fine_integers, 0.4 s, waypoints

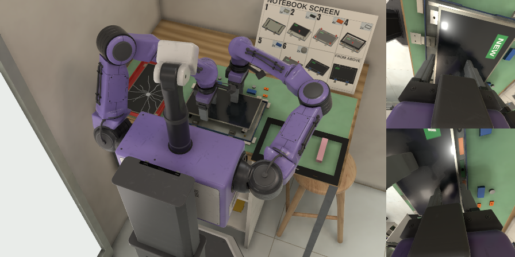R 482 -22 58, -13 0 -99, 99 -1 -13, 46. L 381 54 56, 8 2 -100, 100 0 8, 72. Base. Camera -562 -357 1228, 56 28 -78, 39 -92 -6
48184,-2211,5824,-21596,-21467,1486,4596,38076,5394,5619,21902,21883,1015,7168,0,0,0

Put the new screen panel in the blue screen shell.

47850,-2236,2887,-21321,-21436,1385,4427,38382,5002,2950,21792,21933,1195,7000,0,0,4
